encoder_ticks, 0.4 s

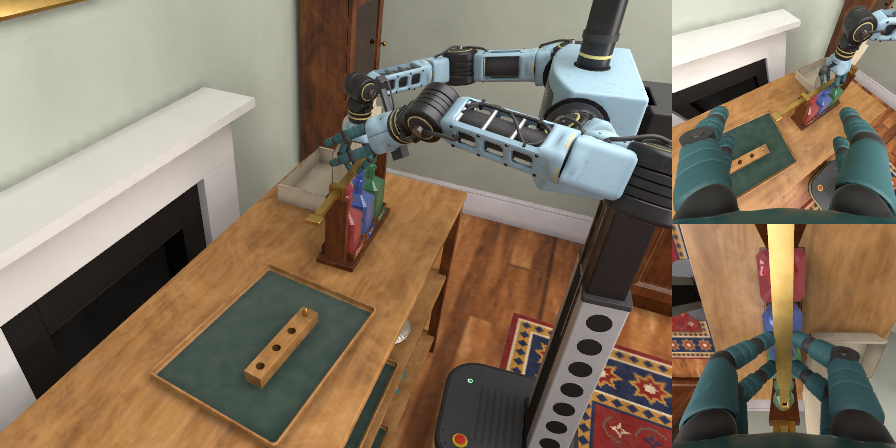R joints 80 14 -84 67 -102 89 -124, 581 -55 253, 0 -1 -100, 100 -7 0, 11, tips 19 -14 130, 19 13 131, -19 14 131, -19 -14 130. L joints 53 116 -40 128 136 -42 59, 467 302 503, 61 -52 -59, -64 -77 2, 112, tips 19 66 131, 19 -66 131, -19 -66 131, -19 66 131. Torso joints 848. Base. Camera 233 1149 937, 26 -77 -58, -94 -33 2
2956,2210,1096,2805,886,3060,635,11,19,-14,130,19,13,131,-19,14,131,-19,-14,130,2652,3363,1588,3504,3598,1569,2720,112,19,66,131,19,-66,131,-19,-66,131,-19,66,131,848,0,0,2048

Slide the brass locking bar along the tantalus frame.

2947,2317,1102,2893,892,3053,614,0,19,8,119,19,-21,108,-19,-20,108,-19,19,109,2653,3363,1586,3504,3600,1568,2717,112,19,66,131,19,-66,131,-19,-66,131,-19,66,131,848,0,0,2048
